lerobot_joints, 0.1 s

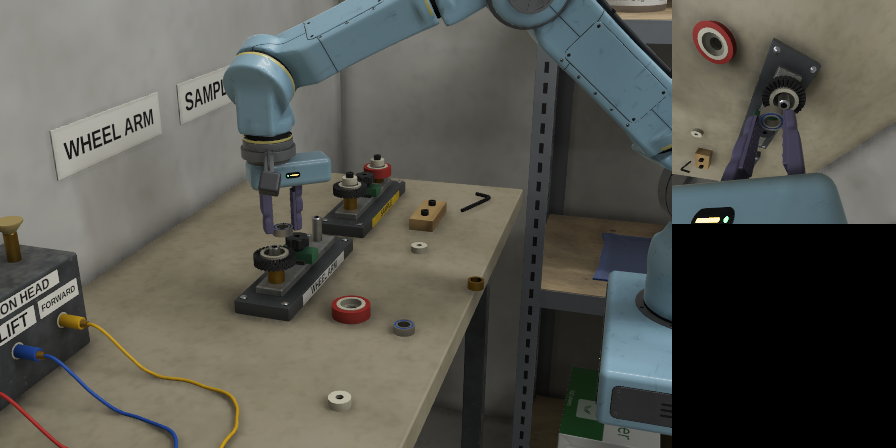R joints -31 40 -12 77 -13 76 49, 607 237 967, 0 0 -100, 79 61 0, 26. Torso joints 467. Camera 191 1119 1337, 33 -87 -36, -94 -34 -3
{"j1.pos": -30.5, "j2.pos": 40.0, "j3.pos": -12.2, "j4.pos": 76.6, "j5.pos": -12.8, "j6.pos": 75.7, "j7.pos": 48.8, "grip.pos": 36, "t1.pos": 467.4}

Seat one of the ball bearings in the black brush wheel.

{"j1.pos": -30.2, "j2.pos": 41.9, "j3.pos": -12.0, "j4.pos": 74.4, "j5.pos": -12.5, "j6.pos": 75.8, "j7.pos": 48.7, "grip.pos": 0, "t1.pos": 467.5}
